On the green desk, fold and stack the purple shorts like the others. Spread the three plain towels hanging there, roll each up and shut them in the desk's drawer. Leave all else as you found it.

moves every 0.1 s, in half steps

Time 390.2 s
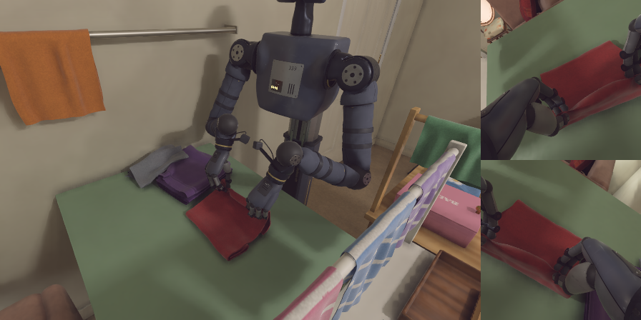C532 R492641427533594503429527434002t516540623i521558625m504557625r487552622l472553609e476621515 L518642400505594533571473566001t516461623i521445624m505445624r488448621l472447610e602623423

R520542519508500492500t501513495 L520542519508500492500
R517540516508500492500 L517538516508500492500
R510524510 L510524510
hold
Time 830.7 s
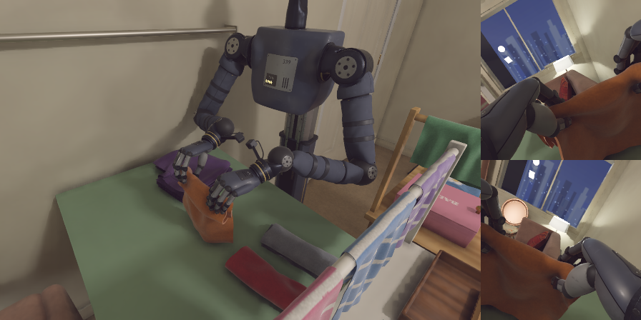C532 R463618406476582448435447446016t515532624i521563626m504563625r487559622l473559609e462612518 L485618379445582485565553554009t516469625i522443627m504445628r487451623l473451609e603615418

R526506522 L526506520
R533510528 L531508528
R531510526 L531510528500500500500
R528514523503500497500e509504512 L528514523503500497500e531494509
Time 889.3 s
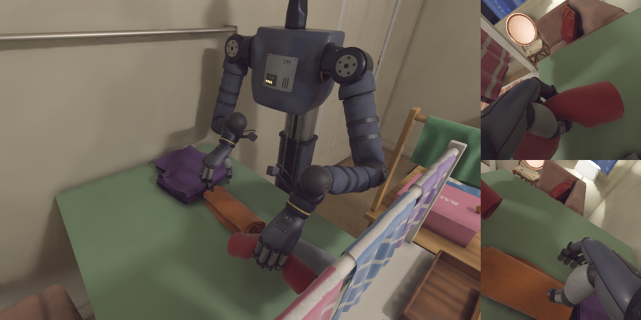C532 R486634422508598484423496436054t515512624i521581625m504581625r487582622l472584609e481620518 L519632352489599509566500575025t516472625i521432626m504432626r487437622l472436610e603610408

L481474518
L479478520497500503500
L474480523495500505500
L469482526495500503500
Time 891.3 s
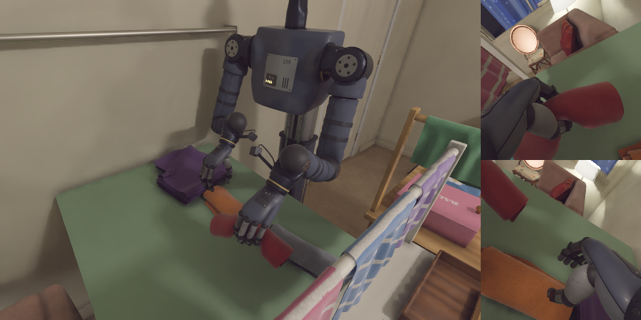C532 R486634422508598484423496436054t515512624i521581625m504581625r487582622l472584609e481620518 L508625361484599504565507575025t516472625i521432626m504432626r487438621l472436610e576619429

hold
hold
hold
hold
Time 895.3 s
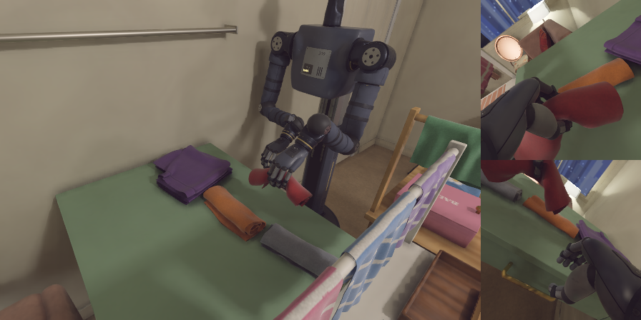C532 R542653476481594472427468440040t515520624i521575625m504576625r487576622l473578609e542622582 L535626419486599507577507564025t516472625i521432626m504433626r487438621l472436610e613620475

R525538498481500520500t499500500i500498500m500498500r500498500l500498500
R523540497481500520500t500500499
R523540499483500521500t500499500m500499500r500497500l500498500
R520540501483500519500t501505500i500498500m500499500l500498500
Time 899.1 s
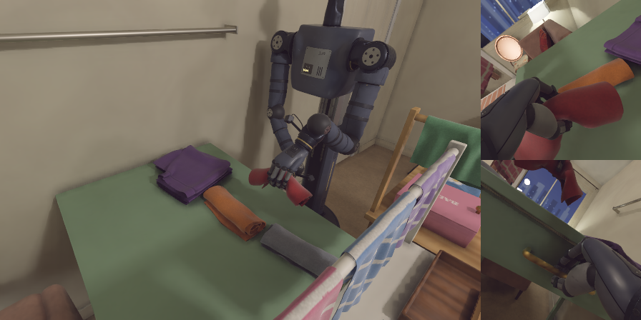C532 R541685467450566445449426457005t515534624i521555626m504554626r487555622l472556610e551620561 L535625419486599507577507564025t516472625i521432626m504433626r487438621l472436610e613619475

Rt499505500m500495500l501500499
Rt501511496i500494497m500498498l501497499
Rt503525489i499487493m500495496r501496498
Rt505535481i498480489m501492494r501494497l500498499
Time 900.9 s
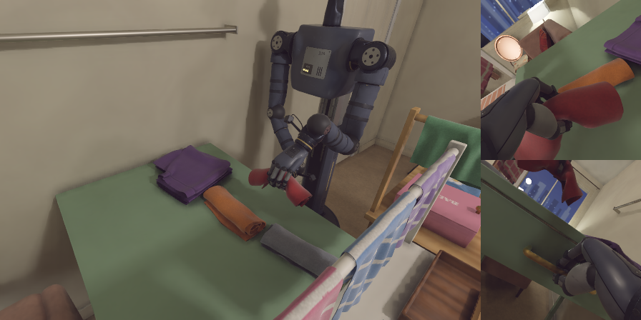C532 R543686470450567445449426456000t516539623i521552625m504549624r488551621l472556610e552621563 L534626419486599507577507564025t516472625i521432626m504433626r487438621l472436610e613619475

R523494517498500498500t504531484m500497498l502494498
R525494518
R525494518498502498500
R526494520
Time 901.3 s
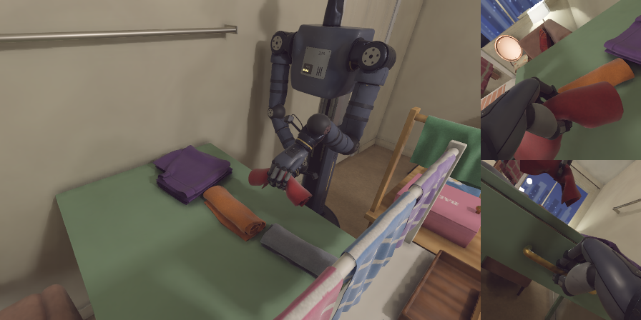C532 R547686473451568446449427455000t516539623i521552625m504549624r488551621l472556610e553622565 L534626419486599507577507564025t516472625i521432626m504433626r487438621l472436610e613619475

R528494523498502498500
R530494523
R532494524
R533494526498500498500
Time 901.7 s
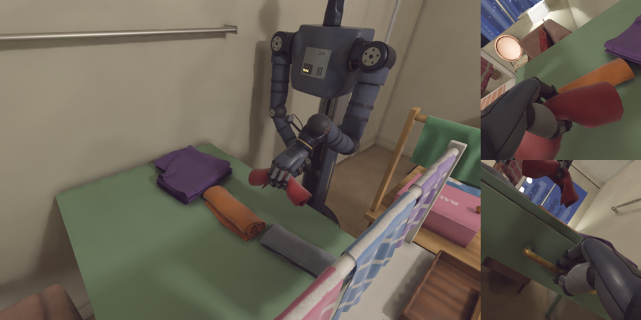C532 R553686478451569446448427455000t516539623i521552625m504549624r488551621l472556610e555622570 L534626419486599507577507564025t516472625i521432626m504432626r487438621l472436610e613619475

R535494528
R536494529498502498500
R533494526
R521494515498502498500
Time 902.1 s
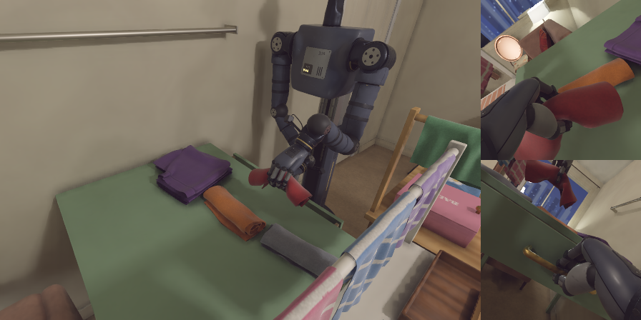C532 R559686483452569446448428455000t516539623i521552625m504549624r488551621l472556610e558622572 L534626419486599507577507564025t516472625i521432626m504433626r487438621l472436610e613619475

Rm500498499l502494498
hold
hold
R512494509
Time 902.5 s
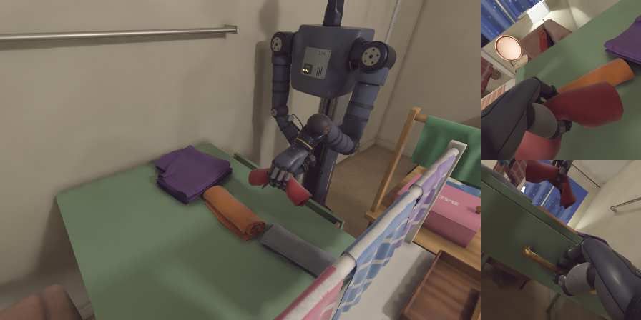C532 R559686483452569447447428454000t516539623i521552625m504549624r488551621l472556610e558622573 L534626419486599507577507564025t516472625i521432626m504433626r487438621l472436610e613619475

R521496515498502498500
R526496520500502498500
R528496521500502498500
R528496521501502496500
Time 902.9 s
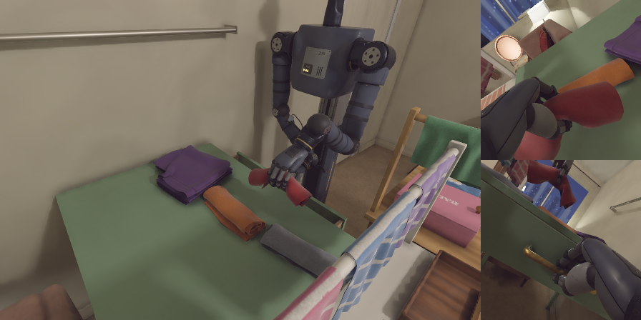C532 R563686487452570448447429454000t516540623i521552625m504550624r488551621l472556610e560622575 L534626419486599507577507564025t516472625i521432626m504433626r487438621l472436610e613619475

R526496520
R526498520
R526498520500502498500
hold
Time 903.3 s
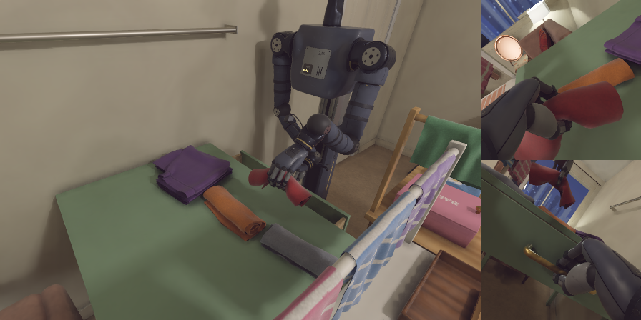C532 R568686490452572449446430453000t516540623i521552625m504550624r488551621l472556610e562622577 L534626419486599507577507564025t516472625i521432626m504433626r487438621l472436610e613619475

R509498506
hold
hold
B496500500
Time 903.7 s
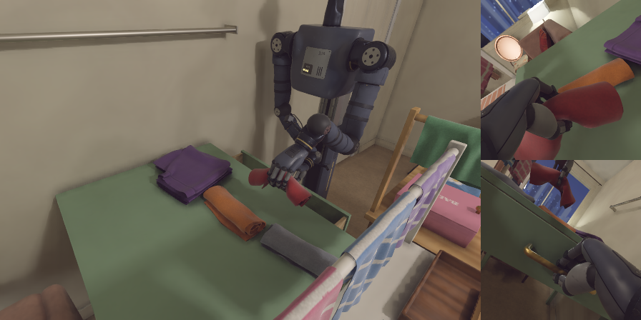C532 R568686491452572449446431453000t516540623i521552625m504549624r488551621l472556610e563622577 L534626419486599507577507564025t516472625i521432626m504432626r487438621l472436610e613619475

B483500500
B468500500
Rt504529485i498480490m500499500r501494497 B456500500
B452500500
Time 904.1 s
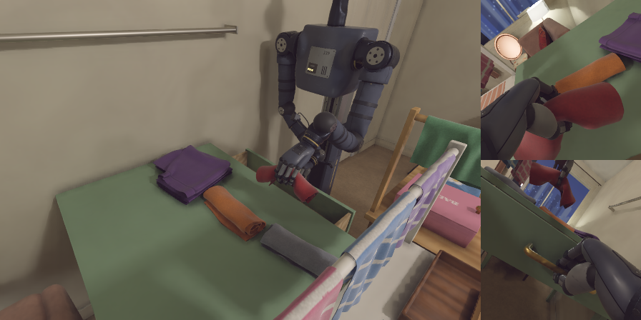C532 R577686498452572449446431453000t516541623i521552625m504550624r487551621l472557610e572622585 L544626426486599507577507564025t516472625i521432626m504433626r487438621l472436610e622619483

B457500499
B469500499
B484500500
hold
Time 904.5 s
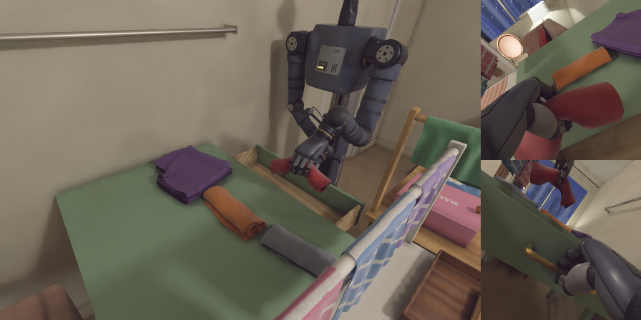C532 R590686508452572449446430453000t516540623i520552625m504550624r487550621l472556610e583622594 L556625436485599506577507564025t516472625i521432626m504433626r487438621l472436610e633619492

hold
Ri499482491m501494496r501497498l502493498
Rt504530485i499482492m501493496
Rr500499499
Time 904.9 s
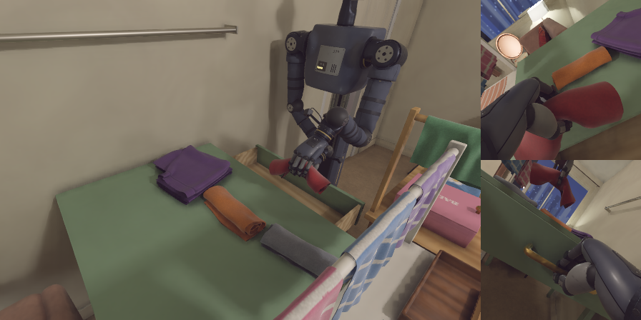C532 R589686508452572449446431453000t516540623i521550624m505547623r488549620l472555610e583622594 L555626436486599507577507564025t516472625i521432626m504433626r487438621l472436610e633619492

hold
Ri498481491r500499500l502493497
hold
hold
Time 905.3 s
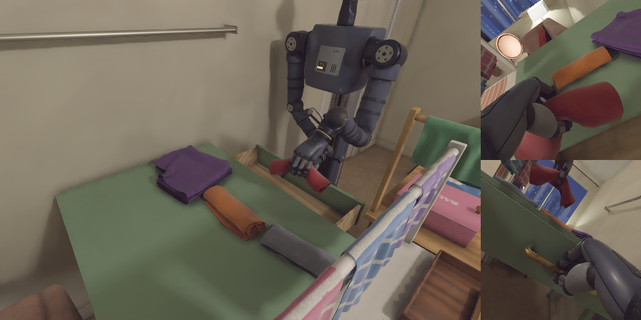C532 R589686508453572449445431453000t516540623i521550625m505546622r488549620l472555609e583622594 L555626436486599507577507564025t516472625i521432626m504433626r487438621l472436610e633619492

R502500500500500500500 L524502520e543506502
L548508540498500502500e586510501
L554516543497500503500e600508500
Rt504532484m500496498r500499499l501495498 L545522537e593500499
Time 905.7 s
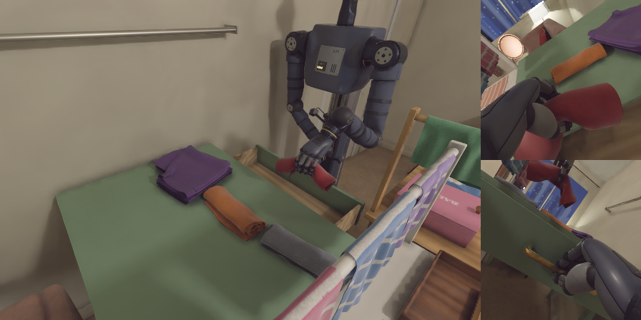C532 R589686508453572449446430453000t516540623i522549625m505546622r488548620l473554609e583622594 L563628442484599505576509564025t516472625i521432626m504433626r487438621l472436610e648621492

L533526528500500502500e570498510
L524532520498500502500
L518540512498500502500
L513546507
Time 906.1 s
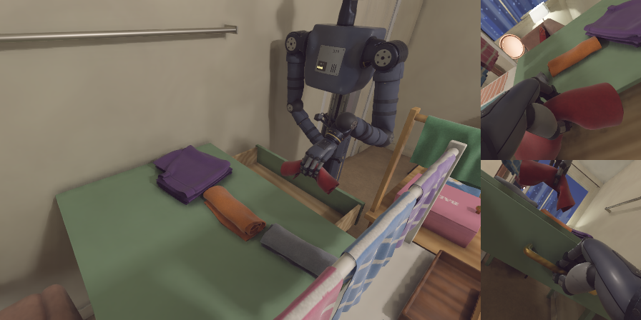C532 R589686508453572449446431453000t516540623i522550625m505545622r488548620l472554609e583622594 L569635447483598504576511564025t516472625i521432626m504432626r487438621l472436610e660621496

L509558504499500504500
L508566502497500503500
L506568501497500503500
L503568503
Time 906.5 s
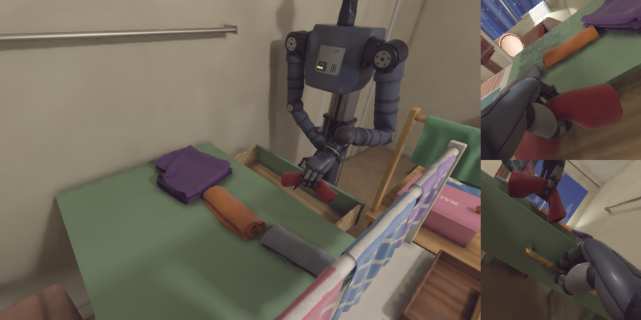C532 R589686508453572449446431453000t516540623i522550625m505545622r488548620l472554609e583622594 L570649447481598502576513564025t516472625i521432626m504433626r487438621l472436610e665620502

L503570503
L502570500
L502568500
L502566500e511496486
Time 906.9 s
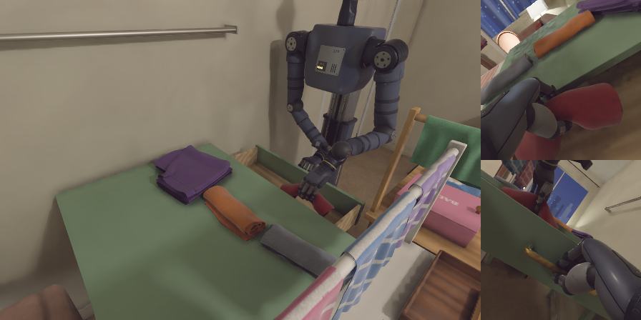C532 R589686508453572449446431453000t516540623i522550625m505545622r488548620l472554609e583622594 L570665448481598502576513564025t516472625i521432626m504433626r487438621l472436610e666620504

L502560500e510496482
Rt504531484i497480490 L502550500e499500494
L502542502
L503534503500500498500
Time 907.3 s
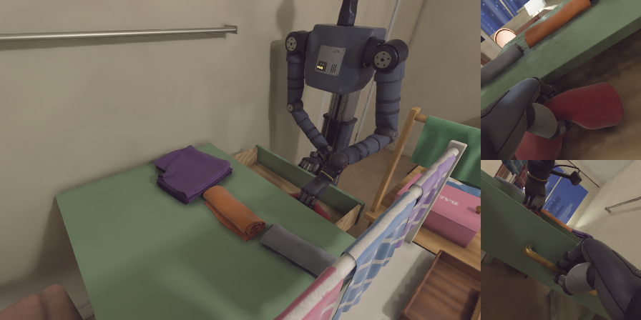C532 R589686508453572449446431453000t516540623i521550625m505545622r488548620l472554609e583622594 L571677448481598502576513564025t516472625i521432626m504433626r487438621l472436610e667620502

L507528506503500497500
L510526509503500497500
L512524511503500497500
L516520512503500497500
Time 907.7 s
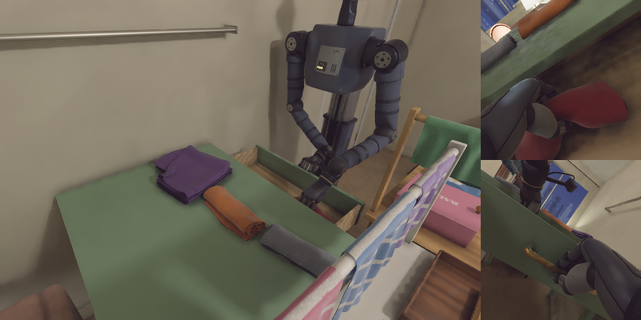C532 R589686508453572449446431453000t516540623i521550625m505545622r488548620l472554609e583622594 L573683449483598505576510564025t516472625i521432626m504433626r487438621l472436610e667620502

L517514514503500497500
L517508514503500497500
L510504509
hold
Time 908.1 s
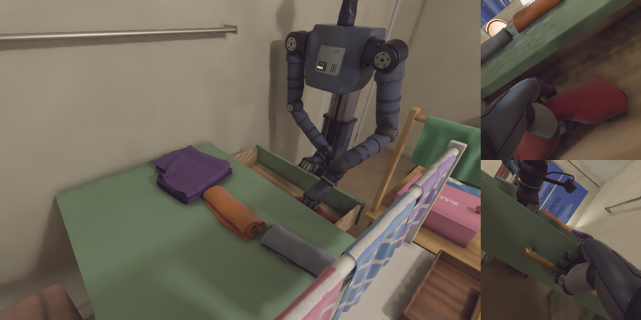C532 R589686508453572449446431453000t516540623i521550625m505545622r488548620l472555609e583622594 L576685452485599506576507564025t516472625i521432626m504433626r487438621l472436610e669620504

Rr501498499
hold
L500500500
L500508500500502500500
L500516498500504500500
